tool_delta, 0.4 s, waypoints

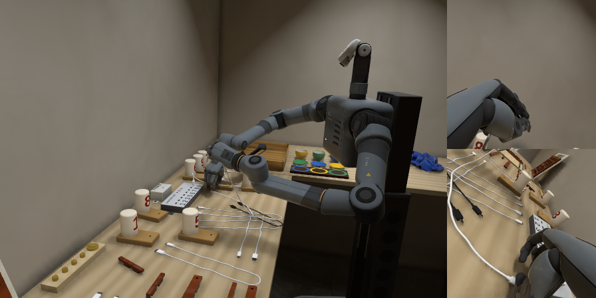R -26 571 1444, -6 100 1, -55 -3 -83, 8, tips 18 29 107, 25 62 109, 6 43 74, -13 40 67. L -20 347 1226, -31 37 88, 83 56 6, 0, tips 19 -43 122, 24 -55 123, 6 -55 125, -14 -44 56. Base. Camera 607, 1 26 97, 100 -3 0

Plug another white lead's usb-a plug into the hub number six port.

R515493524503506520498t500501500i500500500m500500500r500500499 L500500500500500500500t501483493i500506498m500514493r500500500 B500500500
